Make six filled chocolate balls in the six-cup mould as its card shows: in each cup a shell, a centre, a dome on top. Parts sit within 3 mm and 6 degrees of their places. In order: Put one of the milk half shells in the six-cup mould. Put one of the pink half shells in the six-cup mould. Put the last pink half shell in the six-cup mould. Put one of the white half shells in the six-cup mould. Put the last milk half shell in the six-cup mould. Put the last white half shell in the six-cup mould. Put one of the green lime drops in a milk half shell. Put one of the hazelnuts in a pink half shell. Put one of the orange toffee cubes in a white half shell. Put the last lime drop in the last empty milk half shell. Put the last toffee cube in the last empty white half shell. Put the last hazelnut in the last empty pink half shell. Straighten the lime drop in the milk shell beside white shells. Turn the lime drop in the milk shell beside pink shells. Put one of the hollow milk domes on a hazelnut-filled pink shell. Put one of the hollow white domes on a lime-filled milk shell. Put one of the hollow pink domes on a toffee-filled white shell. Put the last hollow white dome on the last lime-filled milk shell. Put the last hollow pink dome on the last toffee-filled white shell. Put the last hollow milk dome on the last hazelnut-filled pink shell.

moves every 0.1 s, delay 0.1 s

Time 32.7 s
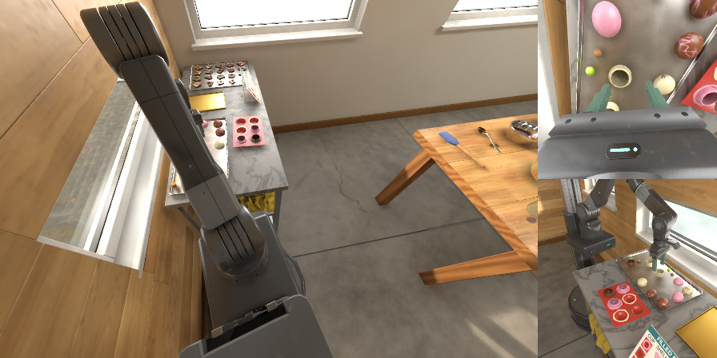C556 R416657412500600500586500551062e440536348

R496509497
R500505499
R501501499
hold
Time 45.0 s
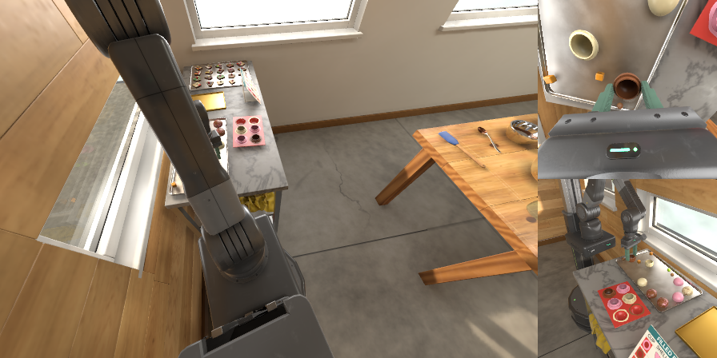C556 R443655382500600500586500552050e453520331

R514495549
R514499549
R515499549
R515499549
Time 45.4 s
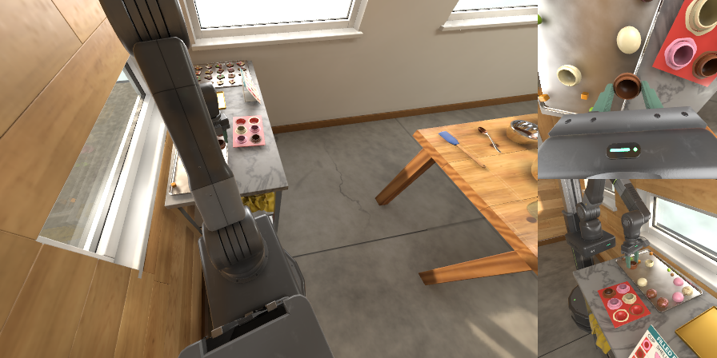C556 R449653403500600499586500551050e457524341

R514500548
R514500548
R514499549
R514499549
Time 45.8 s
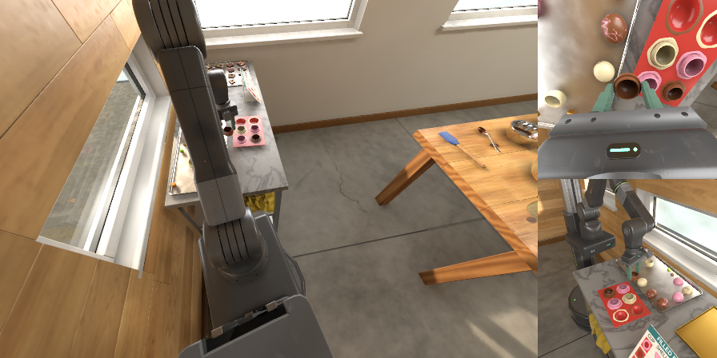C556 R455653425500600499586500551050e459533353

R514499548
R514500547
R513501545
R511505539
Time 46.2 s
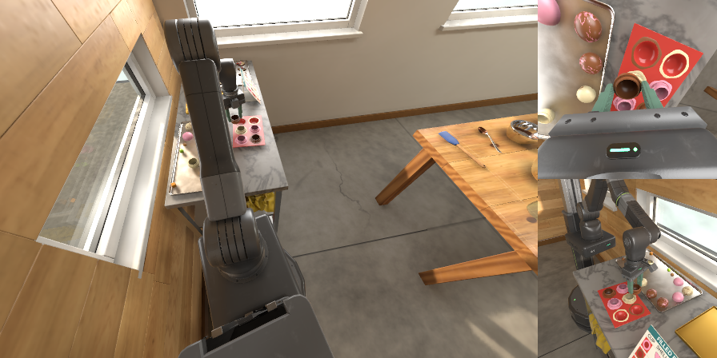C556 R461653447500600499586500551050e462545366

R509508530
R506510519
R503510509
R500507502
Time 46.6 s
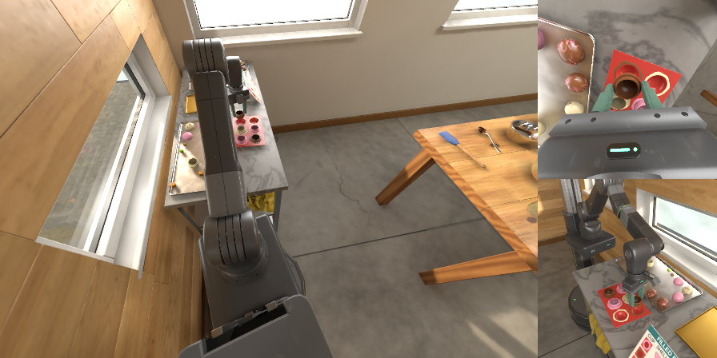C556 R465657459500600500586500551050e464557375

hold
hold
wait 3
R499499498
hold
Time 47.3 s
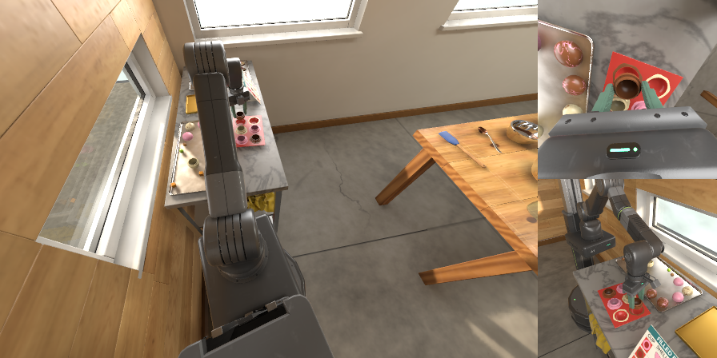C556 R465659459500600500586500551050e464559376

hold
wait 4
R500503499
R500508499
R500512499
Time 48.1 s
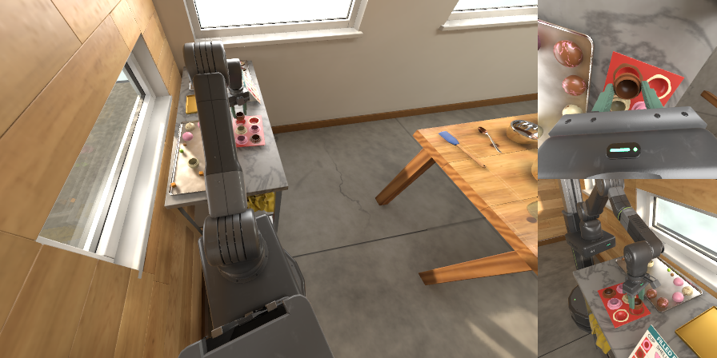C556 R464660459500600500586500551050e464559376

R500513499
R500512498
R500510498
R500507499
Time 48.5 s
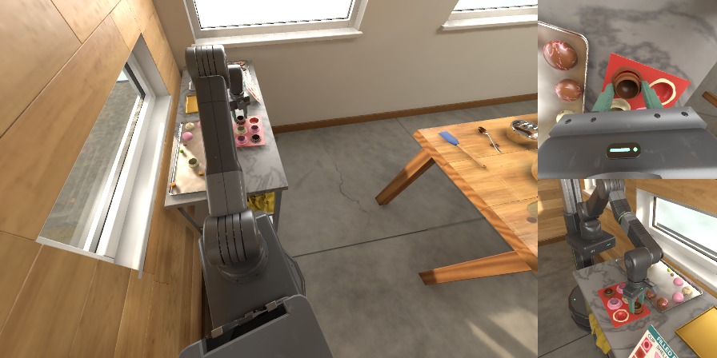C556 R465666459500600500586500551050e464562377

R500505499
hold
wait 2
R499499499500500500512
hold
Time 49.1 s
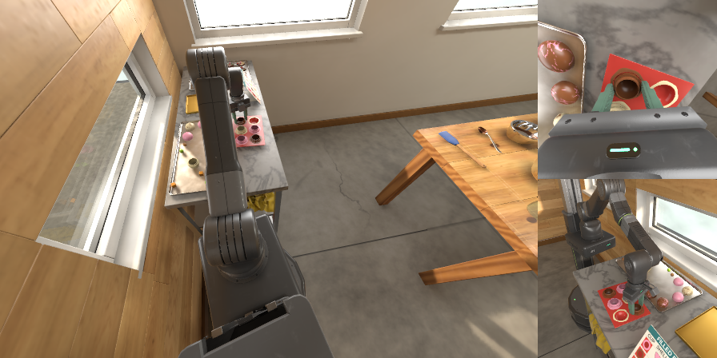C556 R465668459500600500586500551050e463563378

hold
hold
hold
hold
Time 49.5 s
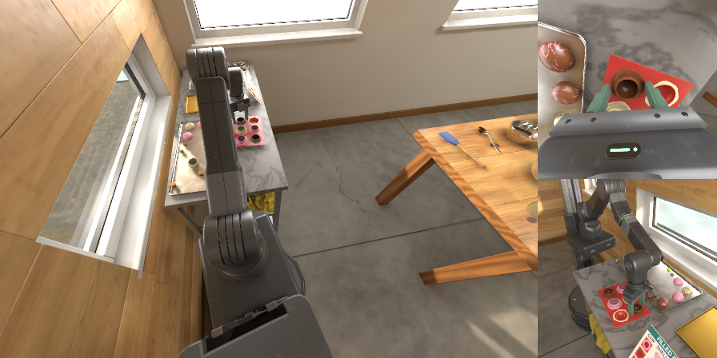C556 R464668459500600500586500551062e463563378

R500496499
R500490499
R498481496
R495473491
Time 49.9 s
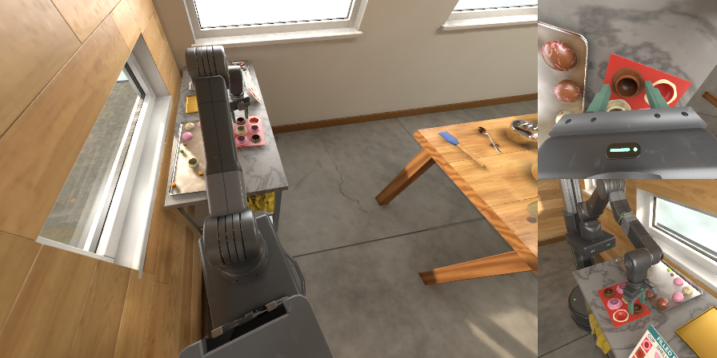C556 R464665458500600500586500551062e463562377

R488473481
R480480468
R474489459
R472495456
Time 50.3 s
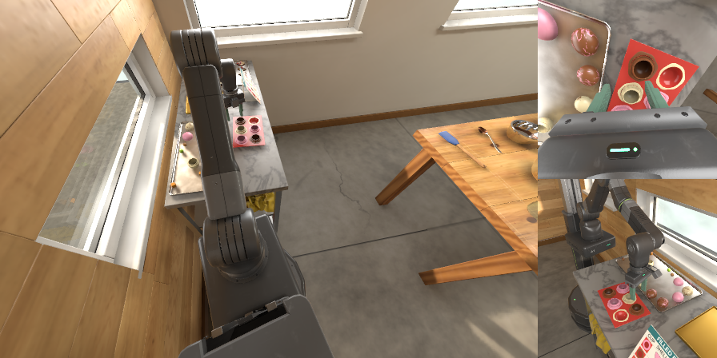C556 R458656448500600500586500551062e461551370

R472498456
R472499456
R472499456
R472499456
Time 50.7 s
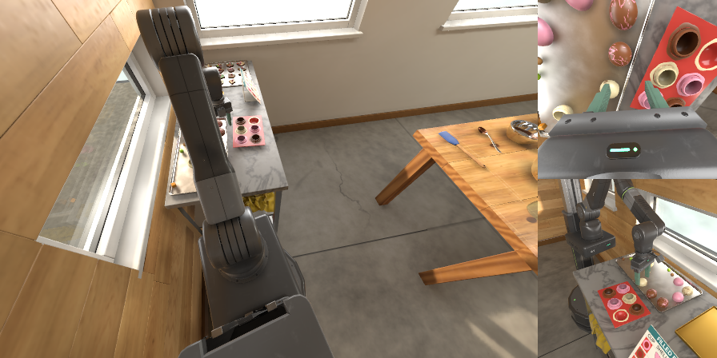C556 R445655429500600500586500551062e455539359

R473499456
R473499456
R472499456
R472500456
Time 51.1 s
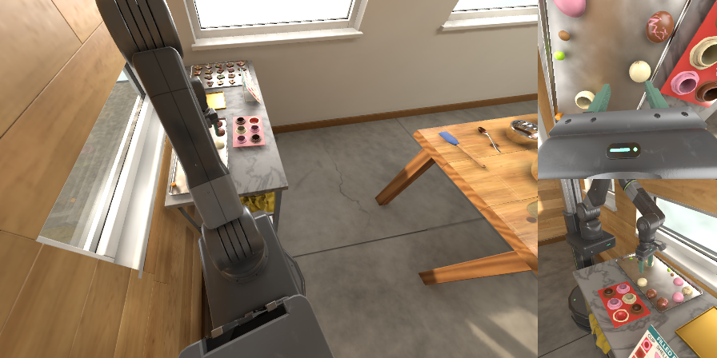C556 R433655410500600500586500551062e449532347

R474500457
R475501459
R478504464
R483508471
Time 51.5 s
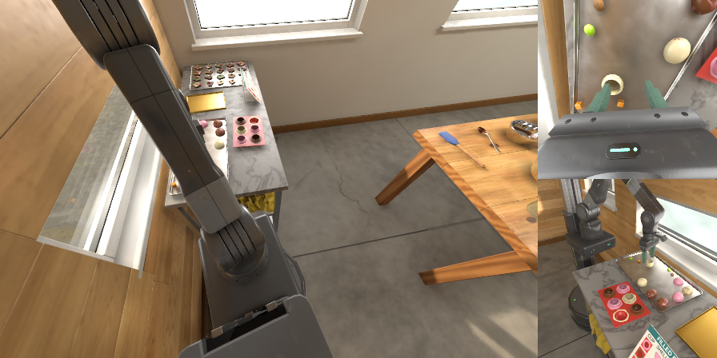C556 R421656392500600500586500551062e444527337

R489510481
R495510491
R499507497
R501503500
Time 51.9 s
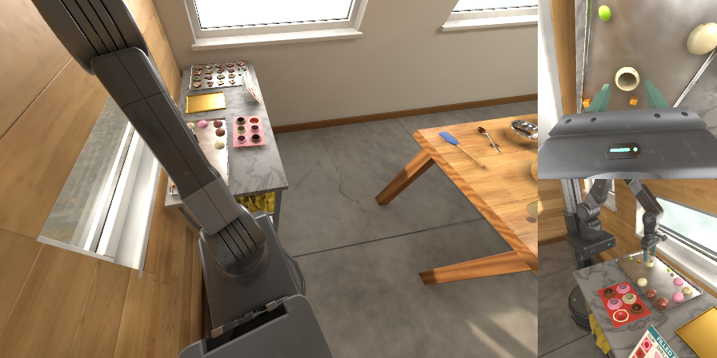C556 R417660385500600500586500551062e439527334

hold
hold
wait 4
R502500500
hold
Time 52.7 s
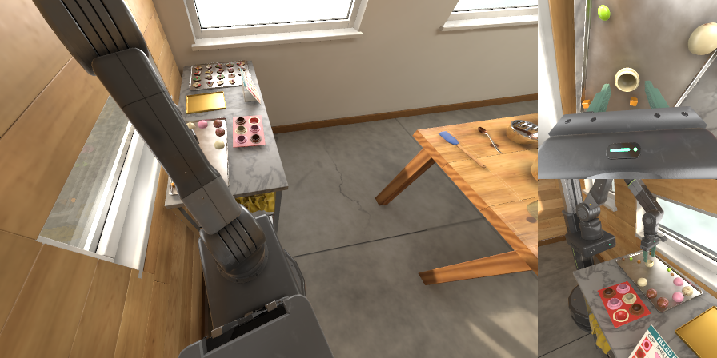C556 R417661385500600500586500551062e439527335

hold
R500499499
R500500499
R500504499
R501509499
R501512500
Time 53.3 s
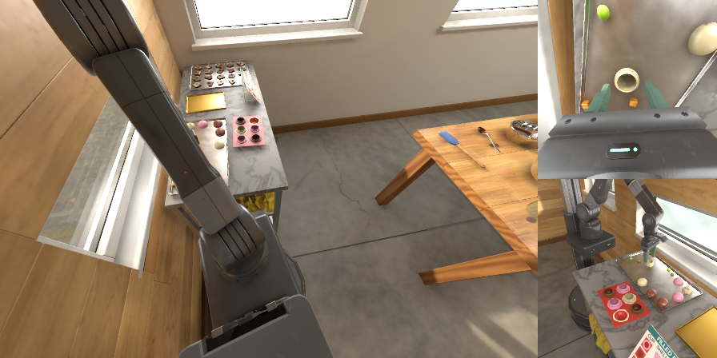C556 R417662385500600500586500551062e439528335

R500512500
R500510499
R501505499
R501502500
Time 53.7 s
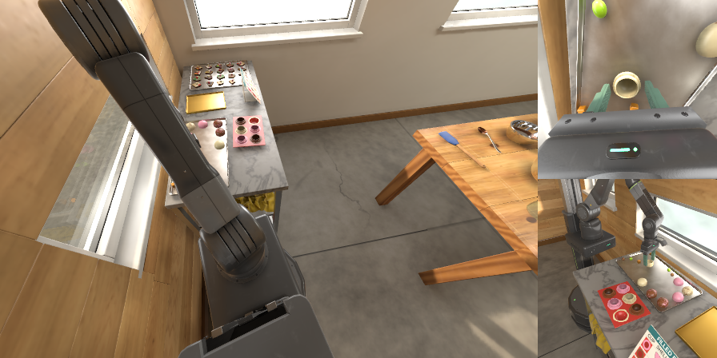C556 R417667385500600500586500551062e436531338

hold
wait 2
R501499499500500500485
hold
hold
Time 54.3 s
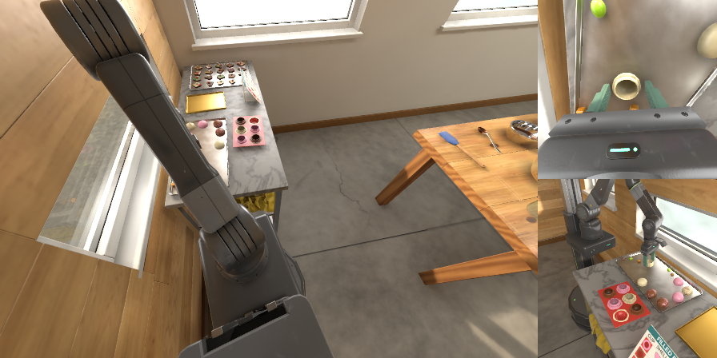C556 R417668386500600500586500551062e436531338

hold
hold
hold
R500496499500500500496
R500490499
